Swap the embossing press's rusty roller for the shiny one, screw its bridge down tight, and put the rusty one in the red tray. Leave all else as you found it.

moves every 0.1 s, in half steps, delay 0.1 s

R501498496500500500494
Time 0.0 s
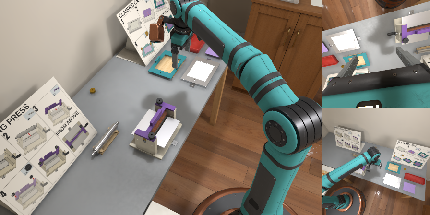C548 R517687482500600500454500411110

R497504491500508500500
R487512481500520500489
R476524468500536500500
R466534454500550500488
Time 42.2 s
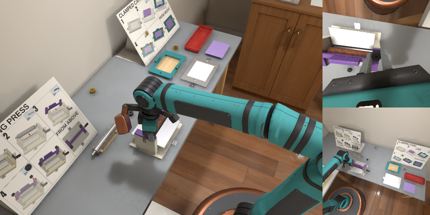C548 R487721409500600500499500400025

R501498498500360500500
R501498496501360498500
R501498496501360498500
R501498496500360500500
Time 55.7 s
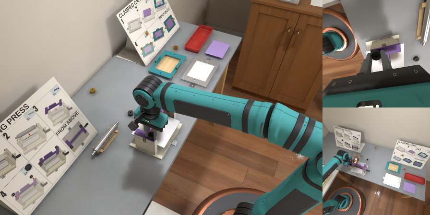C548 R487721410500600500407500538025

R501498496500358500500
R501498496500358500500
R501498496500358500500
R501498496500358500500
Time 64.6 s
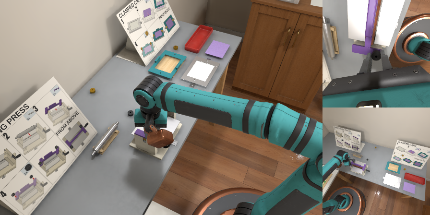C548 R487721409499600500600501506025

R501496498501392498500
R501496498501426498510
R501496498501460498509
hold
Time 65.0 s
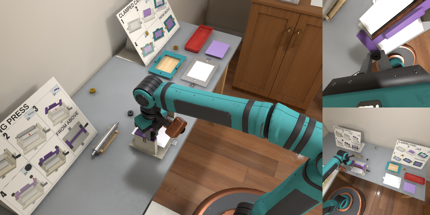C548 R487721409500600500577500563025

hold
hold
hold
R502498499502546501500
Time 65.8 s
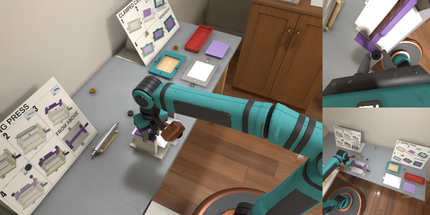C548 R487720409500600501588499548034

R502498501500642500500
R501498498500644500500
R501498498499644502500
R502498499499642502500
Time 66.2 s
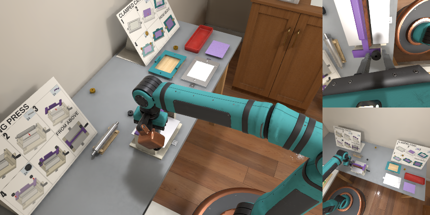C548 R487720409501600500591500458034

R502498499499642502500
R502498499500642500500
R501498498502642501500
R500498500502642501500
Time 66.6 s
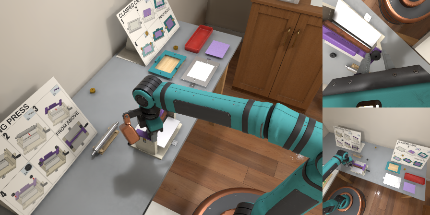C548 R487720409500600500530500405034

R502498499502644501500
R502498499499644502500
R502498499499642502500
R502498499502642501500
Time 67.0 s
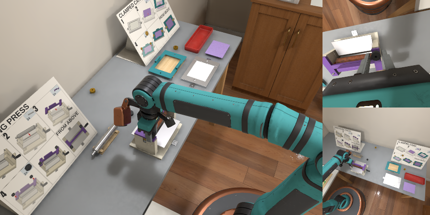C548 R487720409501600500458500409034

R501498498502642501500
R501498498500642500500
R500498500500642500500
R502498501500644500500
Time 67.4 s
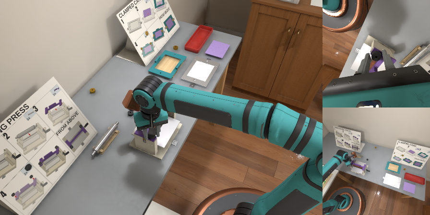C548 R487720409500600500402500479034

R502498499500644500500
R502498499500644500500
R502498499500642500500
R500498500501642498500
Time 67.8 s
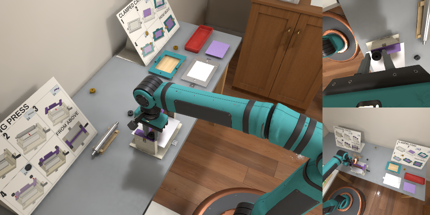C548 R487720409499600500419500559034

R501498498501642498500
R501498498500642500500
R502498499500636500500
R502498499500596500500
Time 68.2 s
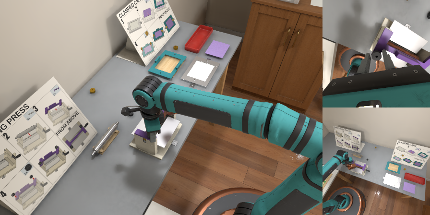C548 R487720409500600501489499599034

R502498501500552500500
hold
R502498501500504500466
hold
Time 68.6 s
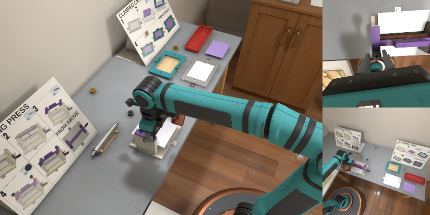C548 R487720409500600501531499595034

R501498498
hold
R501498498500492500500
R501498498500454500500
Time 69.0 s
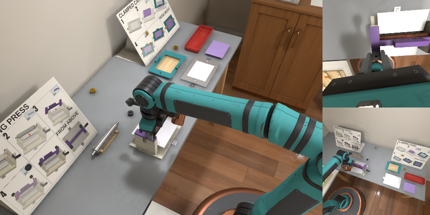C548 R487720409500600500532499595025

R501498498500410500500
R501498498500378500500
R501498498500364500500
R501498496500360500500
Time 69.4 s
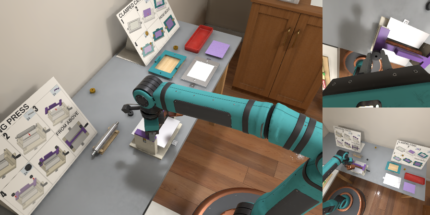C548 R487720409500600500492500600025

R501498496500358500500
R501498496500358500500
R501498496500358500500
R501498496500358500500
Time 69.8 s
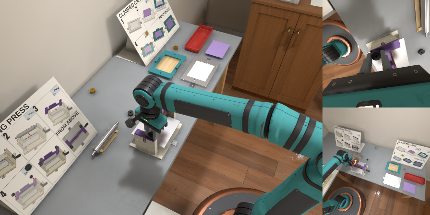C548 R487720409500600500416500554025

R501498496500356500500
R501498496500356500500
R501498496501356498500
R501498496501358498500
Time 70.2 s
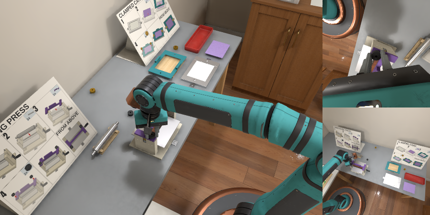C548 R487720410500600500403500475025

R501498496501358498500
R503498497500358500500
R503498497500358500500
R503498497501358498500
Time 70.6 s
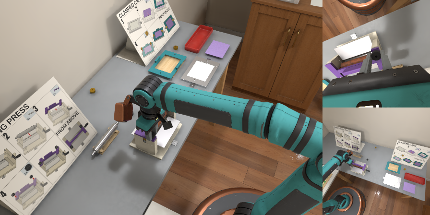C548 R487720409499600500452500412025

R503496497501360498500
R503496497501360498500
R503494497501362498500
R503494497501362498500
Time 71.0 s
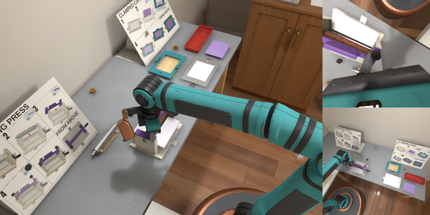C548 R487720409499600500521500402025

R502494499501370498500
R502496499499406498500
hold
R501498498500482500500
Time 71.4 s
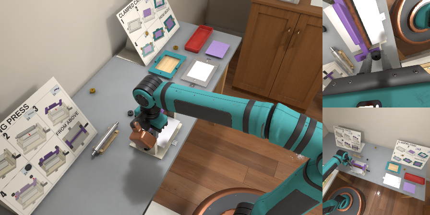C548 R487720409500600501581500442025

hold
hold
hold
R499476498
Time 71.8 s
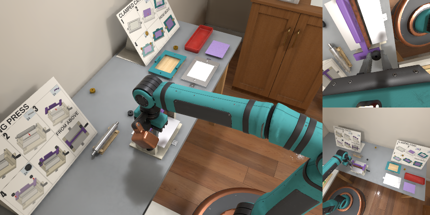C548 R487720409500600500586500449025

R491456495500502500500
R461454484500508500500
R428470470500514500500
R398486459500520500500
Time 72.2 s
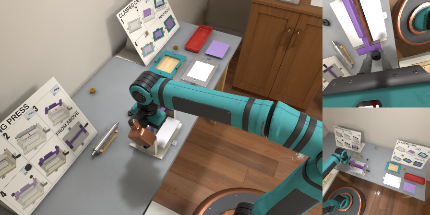C548 R484714408500600501584500446025

R381494451500522500500
R376500448499524502500
R374508447499526502500
R381532451499526502500
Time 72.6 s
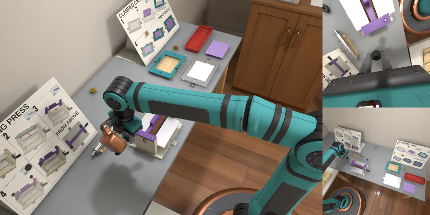C548 R464713400501600501577500436025

R391556454498528501500
R405584461498528501500
R419600465499526502500
R432608471499524502500
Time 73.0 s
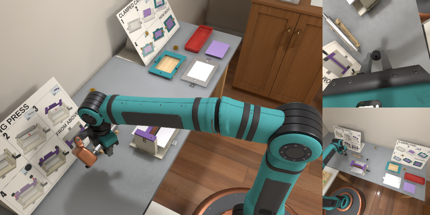C548 R446723392501600500565499424025

R440608476499522502500
R454596480499520502500
R467580486499514502500
R484562491499508502500
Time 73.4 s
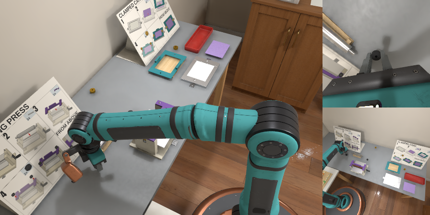C548 R436741388501600500555500417025

R493548496
R498528499
hold
hold
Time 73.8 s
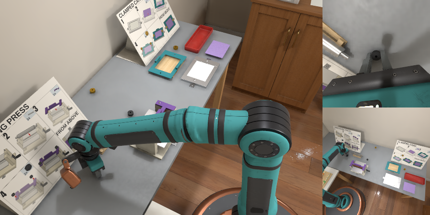C548 R434748387500600500554500416025

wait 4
R504500501
hold
hold
R502500501500500500519
hold
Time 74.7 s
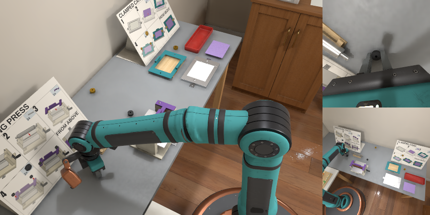C548 R434749388500600500554500416025

hold
hold
R502496501
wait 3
R502476501
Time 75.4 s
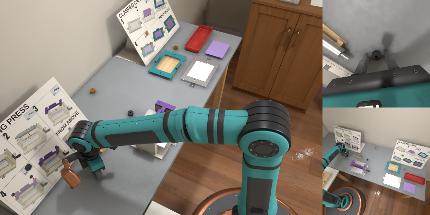C548 R434749388500600500554500416044

R506452502501502502500
R515424511500512508500
R531404522500522515500
R543392532499532523500
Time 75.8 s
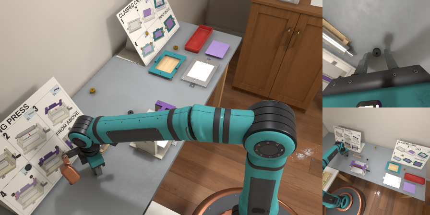C548 R435741389498600500551501414044

R551386538500538527500
R558388545500542529500
R565392549499544531500
R573402556498544533500
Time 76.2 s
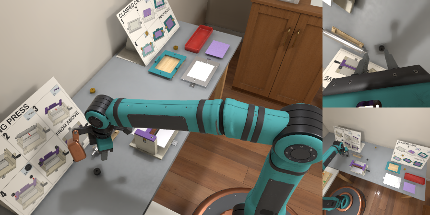C548 R444723395483598501530507405044

R582416560500546534500
R590438567500546534500
R599460574501546532500
R604478577501544532500
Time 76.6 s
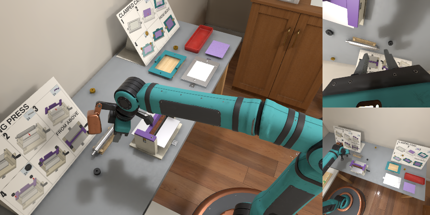C548 R457709406465593507502509400044

R606492578501544530526
R608504579501542530500
R608512579501542530537
R603516575500540527500
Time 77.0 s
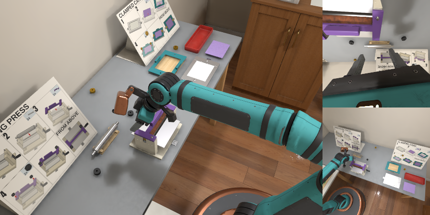C548 R474708419452586517476506403081

R594522568501538525505
R572532553501530519500
R548542535500520513497
R526548518
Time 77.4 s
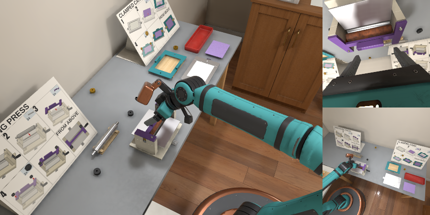C548 R489712430445579527456500410096

R512546508
R506532502
hold
hold
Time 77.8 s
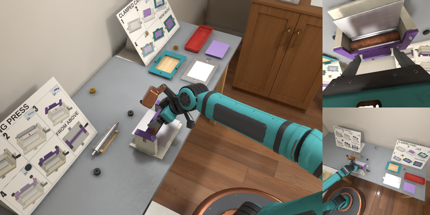C548 R491719432444578529454500411093

hold
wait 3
R502498501502500501460
R502498501502500501460
R502498499500500500460
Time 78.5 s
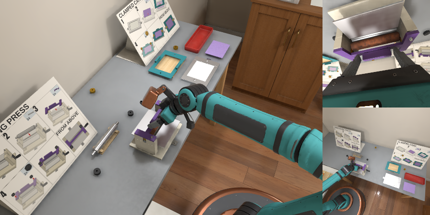C548 R491720432444578529454500411090

R502498499500500500490
R502498499500500500490
R502498499500500500490
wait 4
R502480501
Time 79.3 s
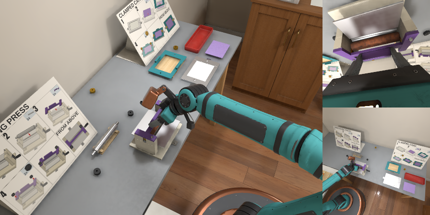C548 R491720432444578529454500411079

R500462500
R501444498
R500440494
R489442480
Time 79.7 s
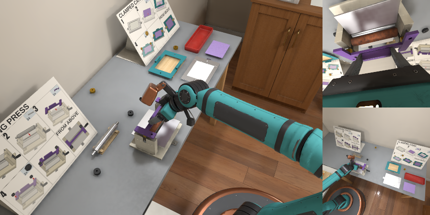C548 R491715432444578529454500411079

R476450461
R459458435
R444466414
R435472399
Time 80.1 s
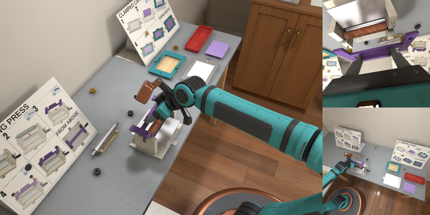C548 R486707425445578529454501411079

R429478391
R427486388
R427498388
R428518393
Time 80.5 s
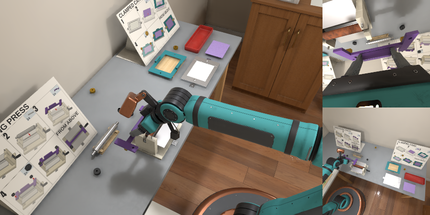C548 R474704407445578530453501412079

R433540396
R439564406
R446582415
R452596425
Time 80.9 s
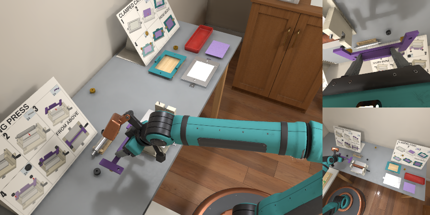C548 R463711390445578530453501412079

R458604433
R464602441
R469592449
R480576463
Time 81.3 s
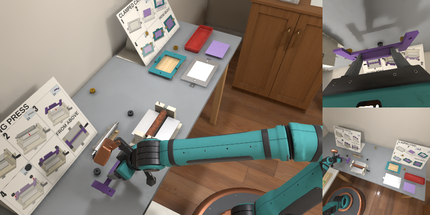C548 R455728380444578530454501411079

R489560476
R495546488
R500538494
R501526498
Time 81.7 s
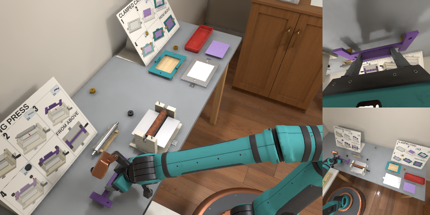C548 R453738376444578529454500411079

hold
hold
hold
R502500501500500500518
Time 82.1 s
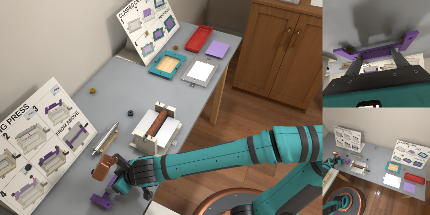C548 R453741375444578529454500411079

hold
hold
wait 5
R502474499
R503450503500502500500
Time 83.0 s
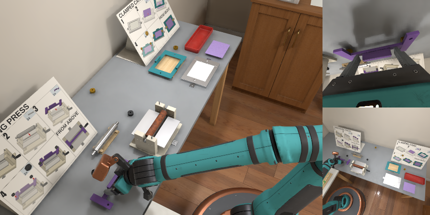C548 R453741376444578529454500411097

R514424517499516504500
R524410532496532507500
R539402551495550511500
R549400567493564515500
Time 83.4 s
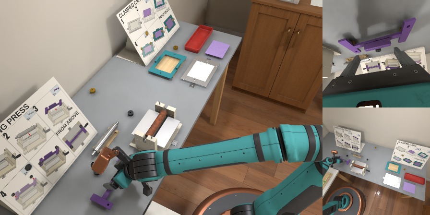C548 R454731378445577533447499415097

R557408580493572515500
R564418586493578517500
R570434594493578517500
R577454598493578517500
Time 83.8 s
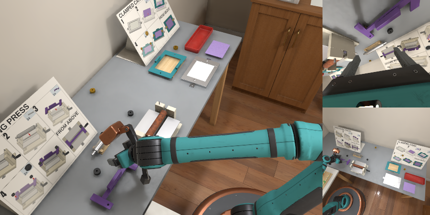C548 R463716390455575548420489441097

R581474606493578517500
R586492608493580517481
R586510608492580514500
R588524604492580514462
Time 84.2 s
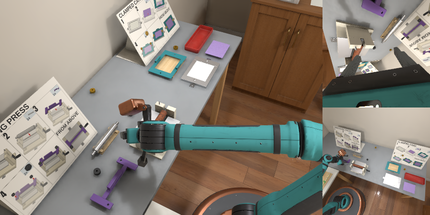C548 R474710405469574560405479477097

R583538598493576515500
R575546590494570513485
R556552571495556509500
R536554553496542507496
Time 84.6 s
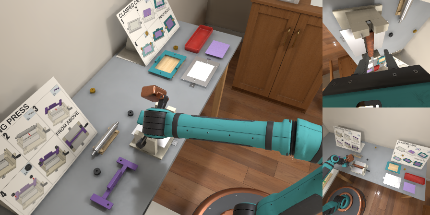C548 R489715424493576564408470526042

R517554534499526504500
R502554521499514502497
R494550513
R491544510
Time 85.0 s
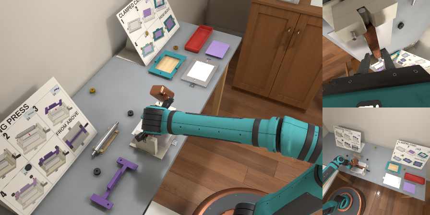C548 R493725431502578563416467543035

R492528506
hold
hold
hold
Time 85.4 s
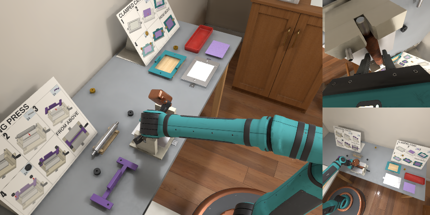C548 R491730433503578563416468544035

hold
hold
R502498499500500500465
hold
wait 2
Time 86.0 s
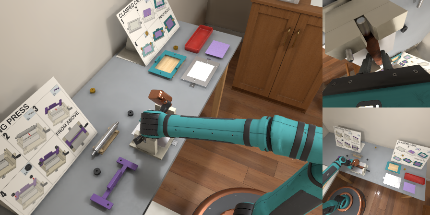C548 R491731433503578563416468544027

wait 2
R501478498
R501456498
R501434498
R502422499
